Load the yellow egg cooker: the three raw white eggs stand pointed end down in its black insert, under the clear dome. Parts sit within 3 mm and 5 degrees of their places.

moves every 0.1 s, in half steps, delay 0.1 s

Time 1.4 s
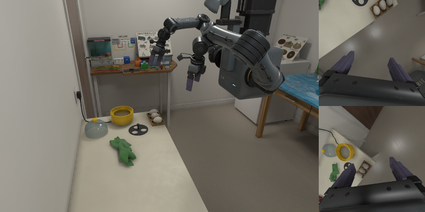C526 R488613638466594493549524584094e576545680 L542607523494597523550484585094e574541437

hold
B503500505
B512500516
B524501531
B535502546
B543502557
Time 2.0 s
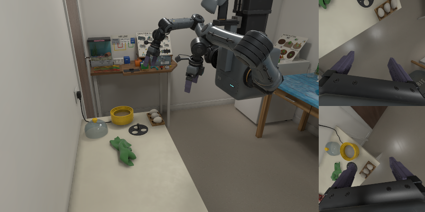C526 R472613624467594490541524588094e556545673 L536608514492597522542484589094e575541431

B548503564
B551503568
B551503568
B547503564
B541503555
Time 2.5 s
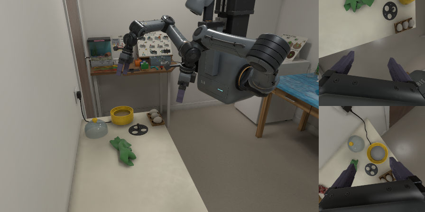C526 R432612575471594482518524595094e501545644 L521607485486597519518484597094e581541415

B532502544
B522501530
B510500514
hold
hold
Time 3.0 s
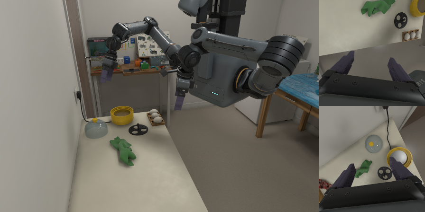C526 R421612554473594479509524597094e483545629 L519607473485597518509483598094e584541409

hold
hold
hold
hold
hold
R500494500 L500494500
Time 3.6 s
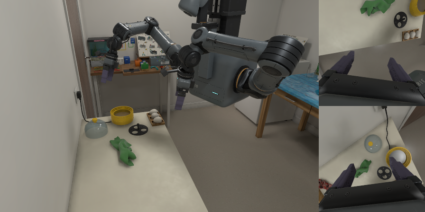C526 R421613554472594479509524597094e483545629 L519607473485597518509484598094e584541409

R500486500e500486500 L500486500e500486500
R500478500e498476501 L500478500e499476498
R500472500e498470501 L500472500e499470498
R500466500e500464500 L500466500e500464500
R500456500e502458499 L500456500e501458502
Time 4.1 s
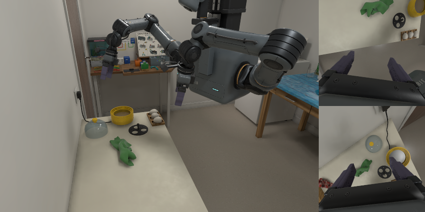C526 R421606554473594479509524597094e483538629 L519600473485597518509484598094e584534409

R500450500e503454497 L500450500e503456503
R500452500e502456499 L500452500e501458502
R500456500e500458500 L500456500e500458500
R500460500e500460500 L500460500e500458500
R500460500e500460500 L500462500e500460500
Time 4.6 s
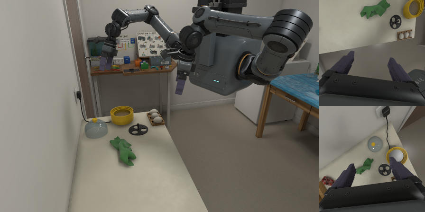C526 R421593554472594479509524597094e484526629 L519587473485597518509484598094e585522409

R500460500e500460500 L500460500e500460500
R500458500e500460500 L500458500e500460500
R500460500e500460500 L500460500e500460500
R500464500e500462500 L500464500e499462498
R500462500e500460500 L500460500e500460500
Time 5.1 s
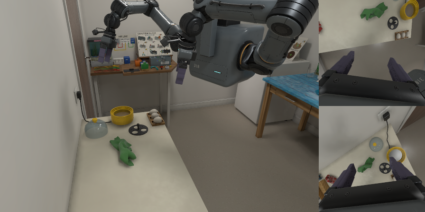C526 R421582554472594479509524597094e484517629 L519577473485597518509484598094e585513409

R500460500e500460500 L500460500e500460500
R500462500e500460500 L500462500e500460500
R500460500e500460500 L500460500e500460500
R500460500e500460500 L500460500e500460500
R500458500e500460500 L500460500e500460500
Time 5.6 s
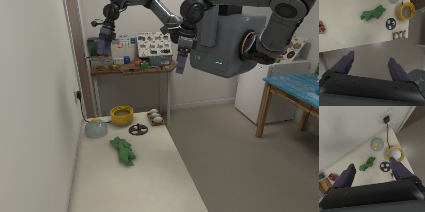C526 R421570554472594479509524597094e484504629 L519565473485597518509484598094e585500409

R500460500e500462500 L500462500e500460500
R500460500e500460500 L499460498e500460500
R500460500e500460500 L500458500e500460500
R500462500e500462500 L500462500e499462498
R500464500e497462500 L500464500e499462498
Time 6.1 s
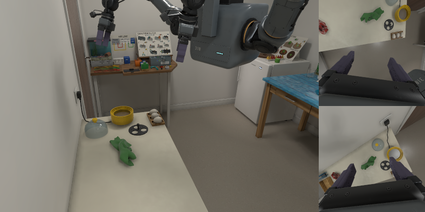C526 R421560554472594479509524597094e484495629 L519555473485597518509484598094e585491409

R500460500e500460500 L500460500e500458500
R500458500e500458500 L500458500e500458500
R500458500e500458500 L500458500e500458500
R500458500e500458500 L500458500e500458500
R500458500e500458500 L500458500e500458500
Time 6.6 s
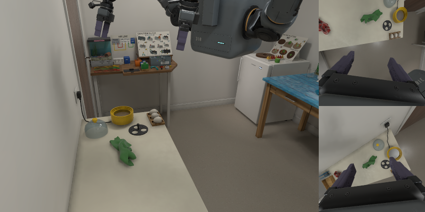C526 R421547554473594479509524597094e483481629 L519542473485597518509484598094e585477409

R500460500e500458500 L500460500e500460500
R500466500e497462500 L500466500e499462498
R500474500e496468501 L500474500e497466497
R500484500e497478500 L500482500e499478498
R500492500 L500490500
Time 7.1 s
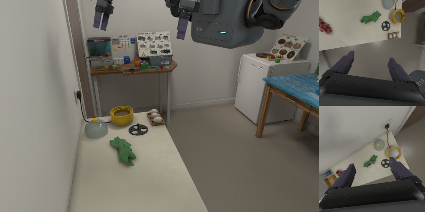C526 R421539554473594479509524597094e483473629 L519534473485597518509484598094e584468409

hold
hold
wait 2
R500500500
R494510499498498501500
R486530499497496503500
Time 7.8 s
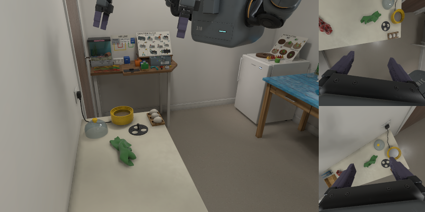C526 R421539554472594479508524597094e483472630 L519534473485597518509484598094e584467409

R477550498497492505500
R471572496495490507500
R468594495494488508500
R469614494493488511500
R475632492495488512500
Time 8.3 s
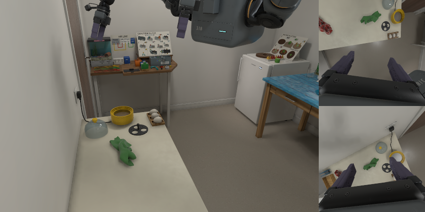C526 R413559553470591472498529596094e476488633 L519534473485597518509484598094e584467409

R487648490496490514500
R503662487499492514500
R521670485500492513500
R541672484505494512500
R564670486509496511500e499618496
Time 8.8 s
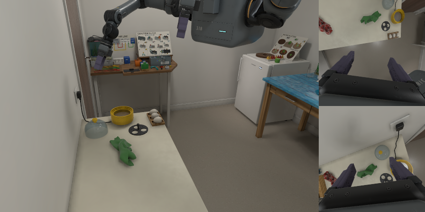C526 R414602550462587468486529595094e471517634 L519534473485597518509484598094e584467409

R584662485512496508500
R598648487515496506500
R613636492518496503500e519600482
R614614494520496502500e519588479
R610590495520496499500e521578478
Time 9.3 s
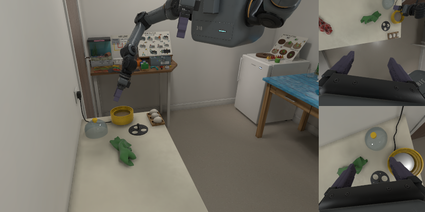C526 R440644547459589479481515597094e475545630 L519534473485597518509484598094e584467409

R604572497517496496500e522566479
R587554498515496496500e519550482
R567538499512496498500
R546522499507496499500
R523512499504498499500
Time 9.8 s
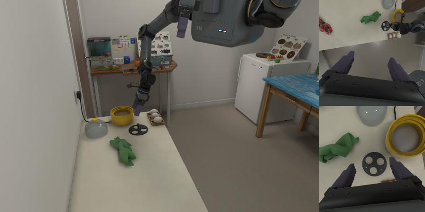C526 R464660546461592490478501597094e480558626 L519534473485597518509484598094e584467409

hold
R500500500 L500500500
hold
hold
R499506498500500500460
R499516498500500500460
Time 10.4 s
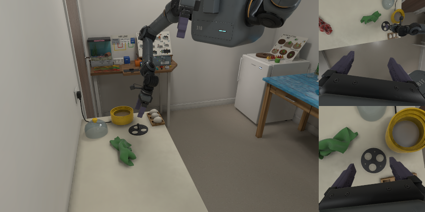C526 R465661547462592491477500597094e480559625 L519534473485597518509484598094e584467409

R499530498499500498460
R497542500499500498460
R496552501500500500463
R497558500
R497556500
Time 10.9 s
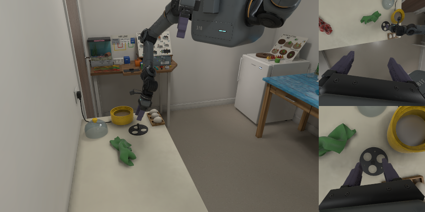C526 R464672546462592491477500597042e482565621 L519534473485597518509484598094e584467409

R494550499
R494540499
R496530498
R497520500
R498512501
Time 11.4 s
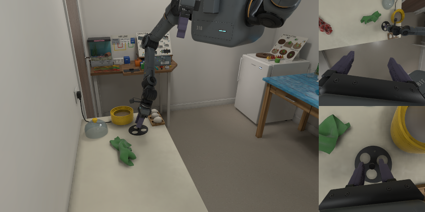C526 R463684546462592491477500597040e484571617 L519534473485597518509484598094e584467409

hold
hold
hold
R500500500500502500460
hold
hold
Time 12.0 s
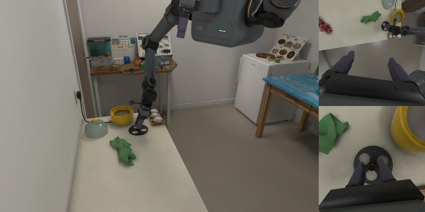C526 R463685546462592491478500598040e484571616 L519534473485597518509484598094e584467409

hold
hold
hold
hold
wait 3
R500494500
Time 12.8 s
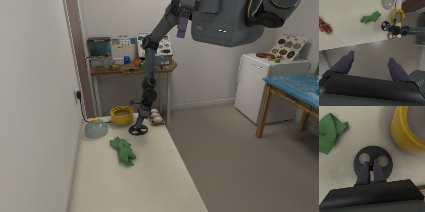C526 R463685546462592491478500598015e484571616 L519534473485597518509484598094e584467409

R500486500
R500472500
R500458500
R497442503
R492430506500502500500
